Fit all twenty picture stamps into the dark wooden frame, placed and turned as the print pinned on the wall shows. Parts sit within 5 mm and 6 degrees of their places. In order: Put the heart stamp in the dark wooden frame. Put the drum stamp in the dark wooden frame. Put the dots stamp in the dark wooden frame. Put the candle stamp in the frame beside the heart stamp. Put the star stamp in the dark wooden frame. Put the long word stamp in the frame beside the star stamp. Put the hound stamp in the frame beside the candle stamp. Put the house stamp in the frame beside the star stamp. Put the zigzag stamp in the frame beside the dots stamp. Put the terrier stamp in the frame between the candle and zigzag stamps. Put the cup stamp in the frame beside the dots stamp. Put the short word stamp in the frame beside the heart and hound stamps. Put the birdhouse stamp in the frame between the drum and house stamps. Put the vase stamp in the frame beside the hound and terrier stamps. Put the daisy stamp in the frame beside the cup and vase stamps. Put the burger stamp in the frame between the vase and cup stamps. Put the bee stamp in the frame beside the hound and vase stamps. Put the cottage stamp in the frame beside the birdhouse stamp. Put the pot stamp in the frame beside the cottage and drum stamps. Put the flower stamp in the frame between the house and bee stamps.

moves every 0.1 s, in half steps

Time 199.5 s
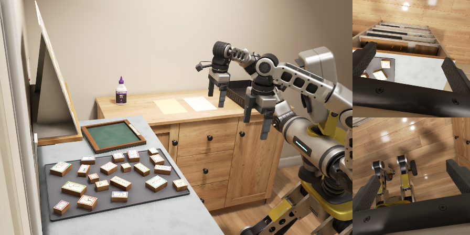C525 R553636581500600500474500597110e598606632 L574625497500600500526500403110e638593470

hold
R500498500 L500498500
R500490500e500490500 L500490500e500490500
R500478500e500478500 L500480500e500478500
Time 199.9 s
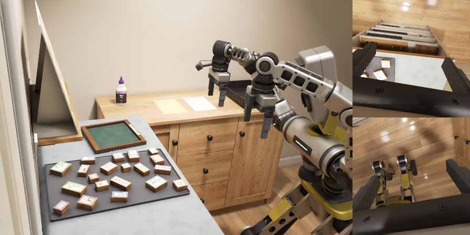C525 R553635581500600500474500597110e598606632 L574624497500600500526500403110e638592470

R500468500e500468500 L500470500e500466500
R500460500e500462500 L500460500e500462500
R500452500e500458498 L500452500e498460502
R500452500e501456496 L500450500e497460503
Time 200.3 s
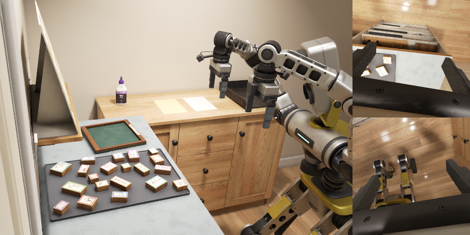C525 R553625581500600500474500597110e598597631 L574614497500600500526500403110e637584470

R500458500e500458498 L500456500e500460502
R500462500e500460500 L500462500e500460500
R500460500e500460500 L500462500e500460500
R500458500e500460500 L500460500e500460500
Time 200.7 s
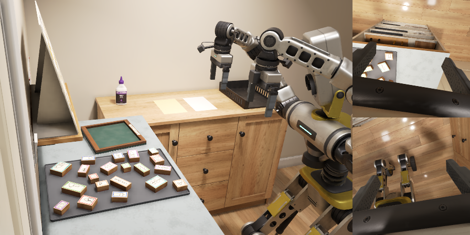C525 R553616582500600500474500597110e598588631 L574605497500600500526500403110e637575470

R500462500e500460500 L500462500e500460498
R500462500e500460500 L500460500e500460500
R500462500e500460502 L500462500e500460500
R500460500e500460500 L500460500e500460500
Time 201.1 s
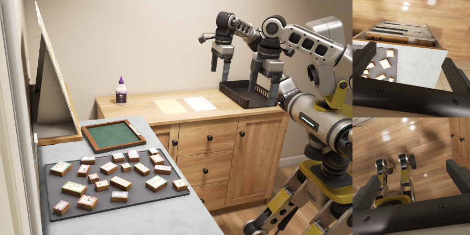C525 R553607582500600500474500597110e598579631 L574596497500600500526500403110e637566470

R500458500e500460500 L500458500e500460500
R500458500e500460500 L500458500e500460500
R500462500e500460500 L500462500e500460500
R500464500e500462500 L500464500e500460498
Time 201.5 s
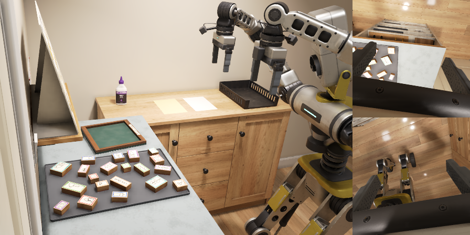C525 R553598582500600500474500597110e598570631 L574587497500600500526500403110e637557470

R500460500e500460500 L500460500e500460500
R500458500e500460500 L500458500e500460500
R500460500e500460500 L500462500e500460500
R500462500e500460500 L500462500e500460500
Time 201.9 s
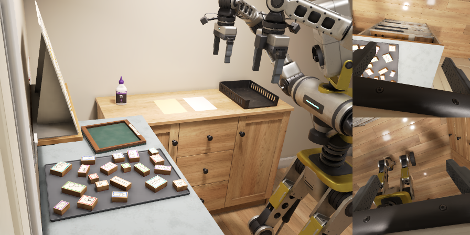C525 R553589582500600500474500597110e598561631 L574578497500600500526500403110e637548470

R500462500e500460500 L500460500e500460500
R500466500e500462502 L500466500e500460498
R500476500e499466506 L500476500e503462495
R500486500e499480504 L500486500e503476497
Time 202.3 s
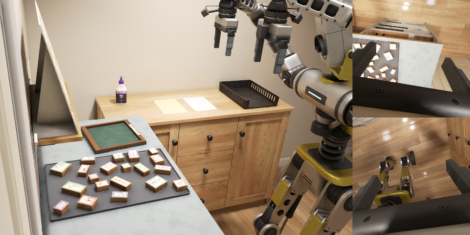C525 R553583581500600500474500597110e598553632 L574572497500600500526500403110e638540470

hold
hold
hold
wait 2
B500500495
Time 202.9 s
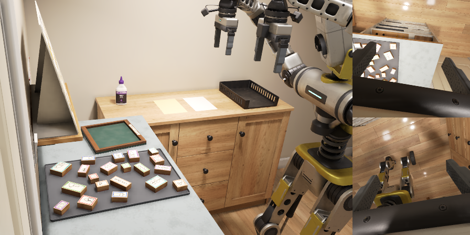C525 R553582581500600500474500597110e598552632 L574571497500600500526500403110e638539470

B500500485
B500500472
B500500461
R502500502 L499500504 B500500450
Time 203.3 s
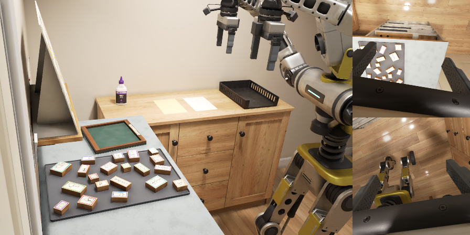C525 R556582590500600500482500598110e605552636 L571571504500600500519500402110e632539472

R502500502 B500500441
B500500434
B500500429
L500498500 B500500426
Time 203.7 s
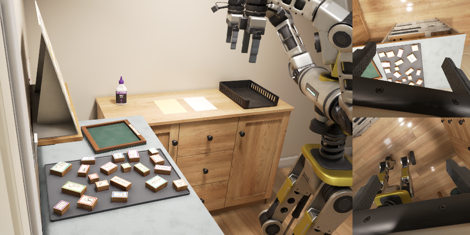C525 R567582610500600500501500600110e625552646 L564572523500600500499500400110e618539480

B500500425
B500500426
B500500429
B500500434
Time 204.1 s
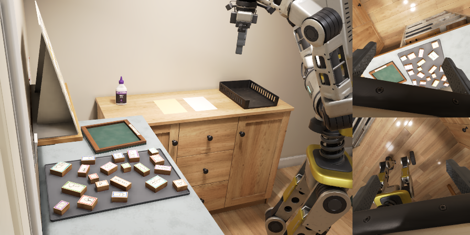C525 R584582630500600500524500597110e648552652 L562571546500600500476500403110e604539492

B500500442
B500500451
B500500462
B500500473
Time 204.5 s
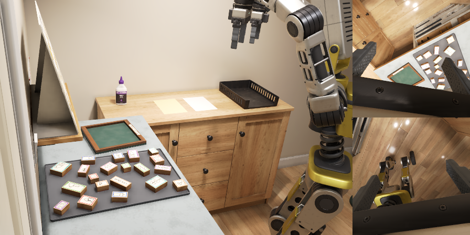C525 R599582642500600500539500592110e665552653 L563571562500600500461500408110e596539502

L498500498 B500500485
R497500497 L499500496 B502500495
B508500499
R498500500 B518500498
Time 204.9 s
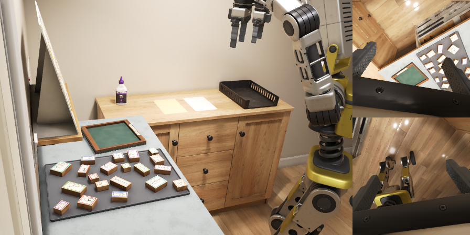C525 R600582643500600500541500591110e667552654 L563571564500600500459500409110e594539504

B529500495
B539500493
B547500492
B554499491
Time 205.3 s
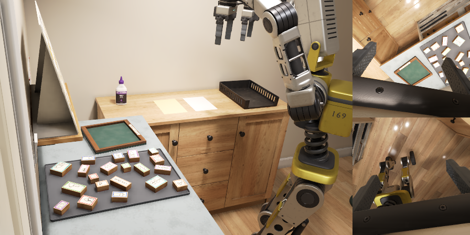C525 R587582651500600500543500590110e654552660 L548571573500600500457500410110e579539512

B559499490
B563499490
B566500489
B567500489
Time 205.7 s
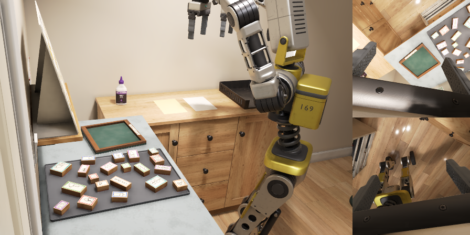C525 R565582666500600500546500589110e633552672 L524571589500600500454500411110e553539526

B566499489
B563499490
B559499490
B554500491
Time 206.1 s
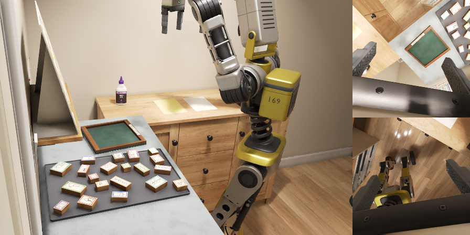C525 R544583681500600500549500587110e611552685 L500571605500600500451500413110e526539542

B547500492
B539500494
B530500495
B520500496
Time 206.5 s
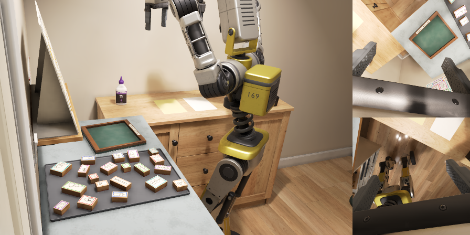C525 R530583691500600500551500586110e598552694 L484571616500600500450500414110e510539552

B509500498
hold
hold
hold
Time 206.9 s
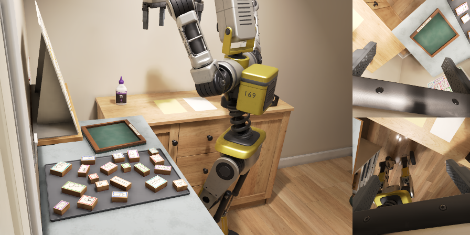C525 R529582692500600500551500586110e596552695 L483571617500600500449500414110e508539554

hold
hold
hold
L500502500500500500460
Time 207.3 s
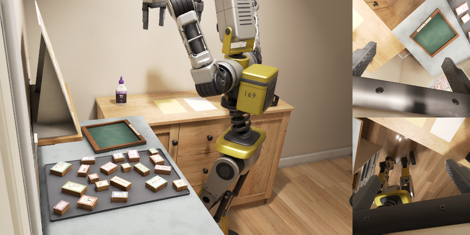C525 R529582692500600500551500586110e596552695 L483571618500600500449500414110e508539554

L489512504500502500460e484508501
L476526507498504498460e465520503
L457550509498506498473e444534504
L439572509498510498500
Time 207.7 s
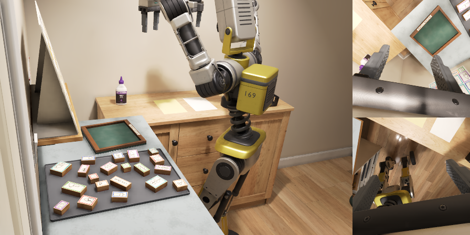C525 R529582692500600500551500586110e596552695 L478577619501600499447500415070e501543554

L427586499499512496500
L424594482497512495500
L438596456497514497500e445546462
L455596435497514497500e450546436
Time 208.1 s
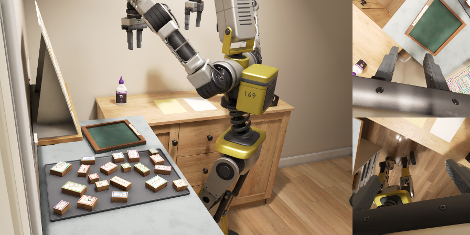C525 R529582692500600500551500586110e596552695 L462598615504600496439500421043e488553551

L476594423497512495500e456552421
L495594419497512495500e465554415
L509594418497514497500e474560413
L520594418497514497500
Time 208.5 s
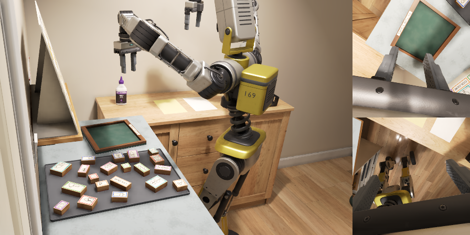C525 R529582692500600500551500586110e596552695 L460619597506600494431500428043e480565532

L529596422497514495500
L535596424495514495500e493564427
L540596427495512497500
L544594430495512497500e504570433
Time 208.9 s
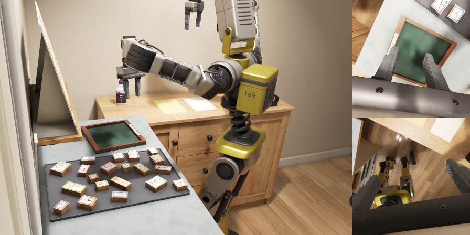C525 R529582692500600500551500586110e596552695 L467641580508599490424500435043e478579516

L549594433497514497500
L553596436497514497500
L556596438495512497500e519560451
L560594441495512495500e522564454
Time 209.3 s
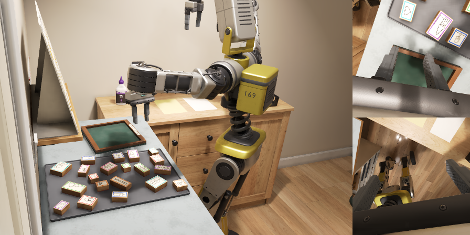C525 R529582692500600500551500586110e596552695 L479662566509599486418500443043e482593503

L558588447495512497500e520554463
L552578456497512497500e518544473
L539556470498508498500e514532483
L524534483498504500500e508520490
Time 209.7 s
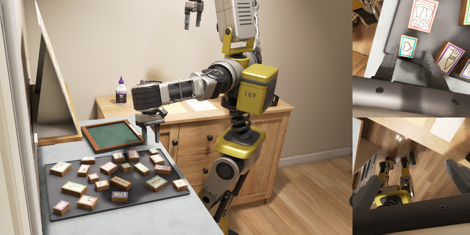C525 R529582692500600500551500586110e596552695 L490679556510598483413500450043e486603497

L512514492
hold
hold
hold
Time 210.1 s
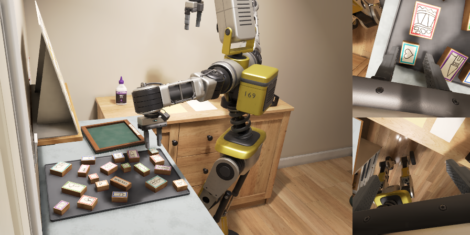C525 R529582692500600500551500586110e596553695 L491681555510598482413500451043e486604496

L499504506
L498510510500496500500
L499516506
L500518502
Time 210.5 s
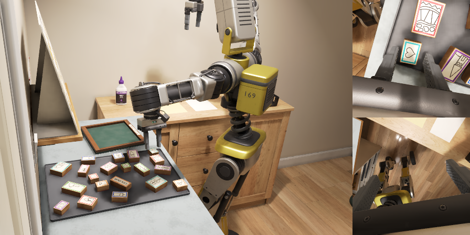C525 R529582692500600500551500586110e596553695 L491683556510598482414500449043e484605498

L502520500
L502522500
L500514500
hold
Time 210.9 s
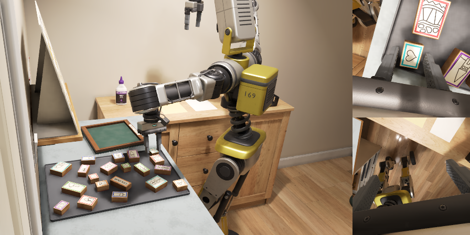C525 R529582692500600500551500586110e596553695 L491687556510598482414500449043e483606499

hold
L500500500500500500478
hold
hold
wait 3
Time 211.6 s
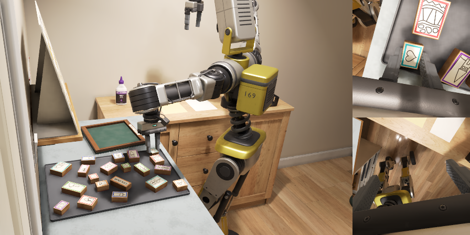C525 R529582692500600500551500586110e596553695 L491687556510598482414500449030e484606499

L500482500
L498466500
L497462503500496500500
L496466507500490498500
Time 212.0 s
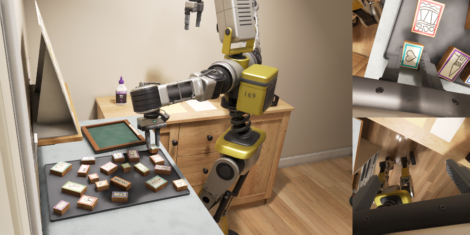C525 R529582692500600500551500586110e596553695 L491681556510598483415500448030e485604497

L487474522500470500500
L476482536498450500500
L467490550500430500500
L463498559500416500500e472488537
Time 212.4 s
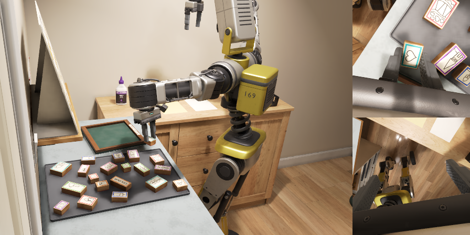C525 R529582692500600500551500586110e596553695 L486676564516598487438500421030e481603502

L460500561500410500500e474488537
L458500563502408500500e482494529
L460500563502408500500e484500527
L460498563500410500500e481500531
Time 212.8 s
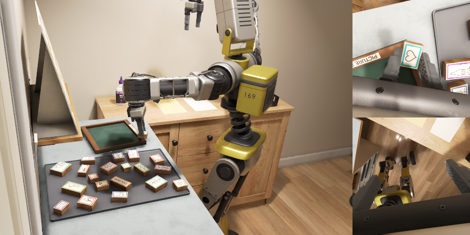C525 R529583692500600500551500586110e596553695 L477677578521598501503500400030e476601509

L460500563500410500500e481494533
L460502563502408502500
L458502563500408502500
L458500563500408500500
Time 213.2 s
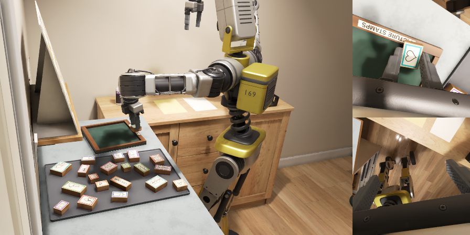C525 R529582692500600500551500586110e597552695 L468677592515598513567500425030e472601517

L460500563502408500500
L460500563502408500500e484492546
L458500563500408500500e484484556
L458500563500410500500e485488562
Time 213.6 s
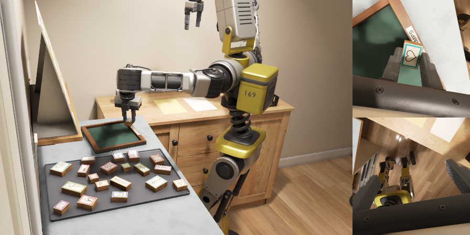C525 R529582692500600500551500586110e596552695 L459677606503598521599500486030e469599527

L463500558500414500500e487494561
L466504552500424500500
L476508538500444500500
L485508521500464500500
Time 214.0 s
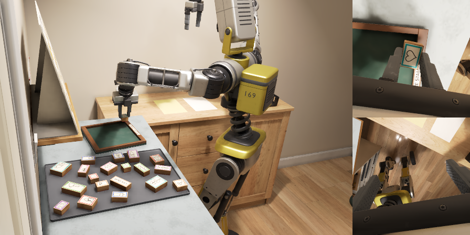C525 R529582692500600500551500586110e596552695 L452678617492598519592500540030e467599540

L494506509
L498504502500496502500
hold
hold
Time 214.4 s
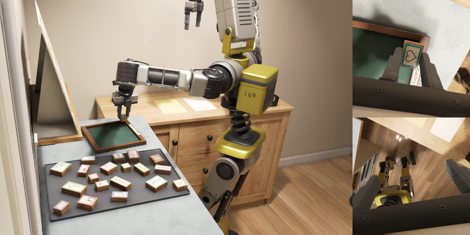C525 R529582692500600500551500586110e596552695 L451679618490598518588500547030e466599542

L498502498500498500500
L495504495
L497504495500498498500
L498504498
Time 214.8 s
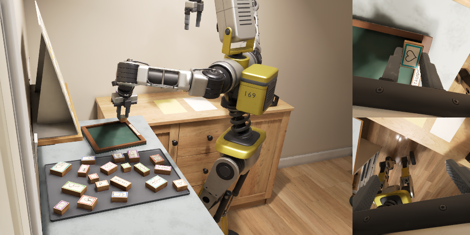C525 R529582692500600500551500586110e596552695 L451679618490598518588500548030e466599541

L500510500
L500516500
L500520502
L501522504
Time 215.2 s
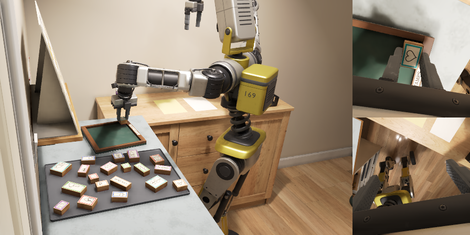C525 R529582692500600500551500586110e596552695 L451682618490598518588500548030e466601542

L502518502
L500512500
hold
hold
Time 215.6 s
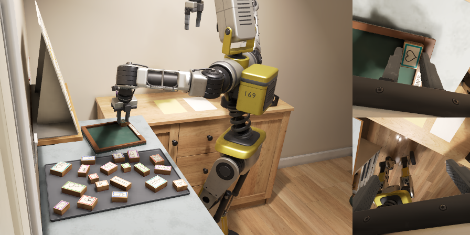C525 R529582692500600500551500586110e596552695 L451685618490598518588500548030e466603543

hold
L500500500500500500510
L500500500500500500509
hold
hold
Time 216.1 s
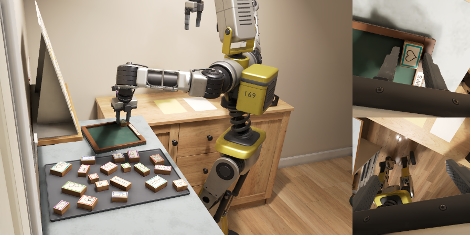C525 R529582692500600500551500586110e596552695 L451685618490598518588500548039e466603543

L500492500
L500480500
L503470495500496500500
L510470484498490500500
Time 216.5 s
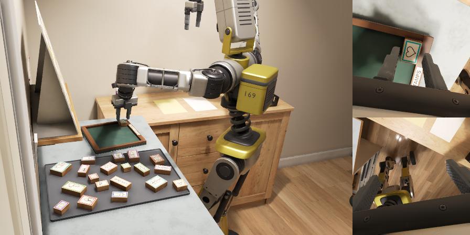C525 R529582692500600500551500586110e596552695 L451681617490598518587500550039e466601541

L521476460495478497525
L536484430491460494500
L548490408490446490500e514480435
L556496391488440487500e520484427
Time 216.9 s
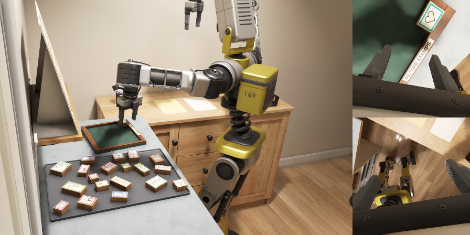C525 R529582692500600500551500586110e596552695 L460677601491599509566499575064e468597531

L561500386489436485500
L564502385491432484500
L566502385492432482500
L568502386494434480500
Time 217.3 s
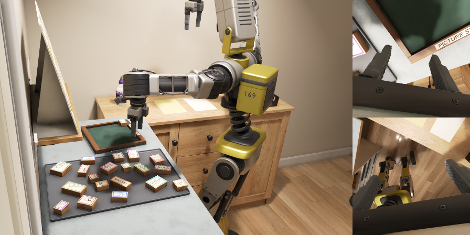C525 R529582692500600500551500586110e596552695 L474677575501600500521499598064e476598510

L570504386498434481500
L571508388500434482500
L572512393500436482500
L568514402502440482500
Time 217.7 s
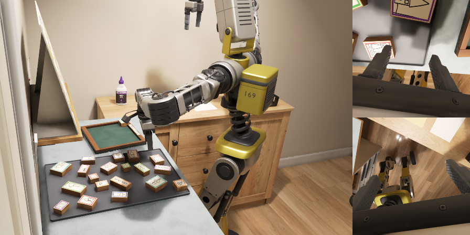C525 R529582692500600500551500586110e596552695 L489679552514599505472499596064e500608485

L556512422503452486500
L538508447502468490500
L520506472501482494500
L508504490
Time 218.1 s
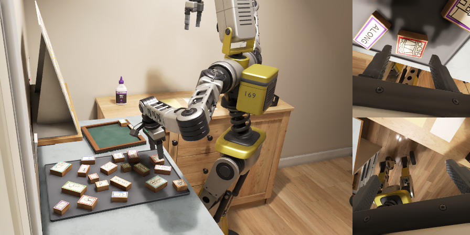C525 R529582692500600500551500586110e596552695 L496681542518598511452499587064e522613475

hold
hold
L500512500500498500500
L500524500500496500500
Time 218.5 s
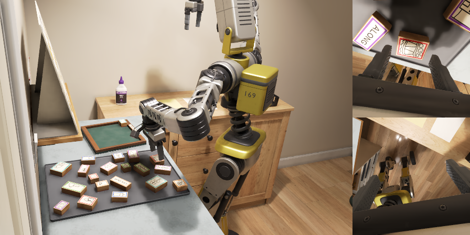C525 R529582692500600500551500586110e596552695 L496683541518598511451500587064e522613475

L500528500
L500524500
L500512500
L500504500
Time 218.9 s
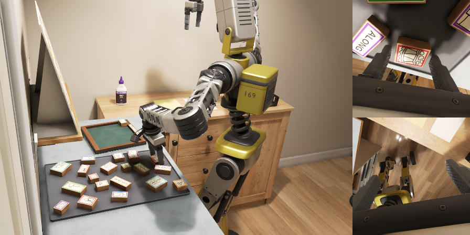C525 R529582692500600500551500586110e596552695 L496687542518598511450500587064e520612475

hold
L500500500500500500478
hold
hold
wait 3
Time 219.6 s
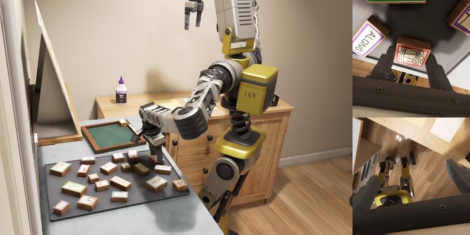C525 R529582692500600500551500586110e596552695 L496687542518598511450500587051e520612476

L500482500
L498466500
L496462501500504500500
L489464506500512500500
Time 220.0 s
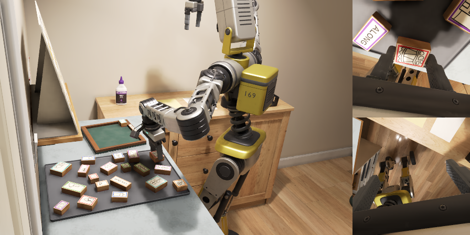C525 R529582692500600500551500586110e596552695 L496681542518598511451500587051e522612475

L464472515500528500500
L440482524498546500500
L418492531498566500500
L400498538500580500500
